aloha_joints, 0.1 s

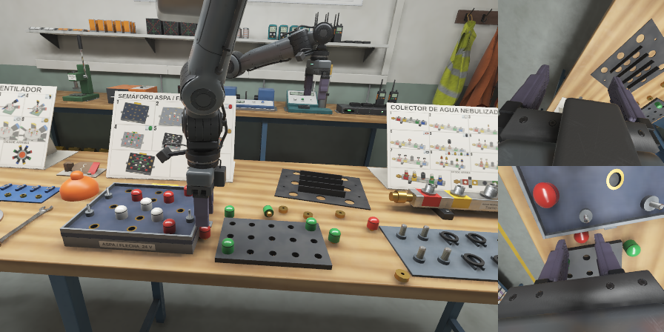R joints -7 88 -96 113 15 -24 105, -28 -461 67, 0 0 -100, 35 94 0, 41. L joints 24 -11 -39 89 16 -115 25, 461 -51 271, 0 0 -100, 0 -100 0, 94. Torso joints 689. Base. Camera -104 -979 399, 30 88 -38, 95 -30 4
[0.414, -0.195, -0.680, 1.548, 0.277, -2.003, 0.442, 1.00, -0.127, 1.533, -1.677, 1.968, 0.258, -0.422, 1.826, 0.44, 0.689, 0.000, 0.000, 0.000]

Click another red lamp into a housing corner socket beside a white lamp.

[0.414, -0.195, -0.680, 1.548, 0.277, -2.004, 0.442, 1.00, -0.126, 1.477, -1.670, 1.905, 0.247, -0.417, 1.837, 0.44, 0.689, 0.000, 0.000, 0.000]
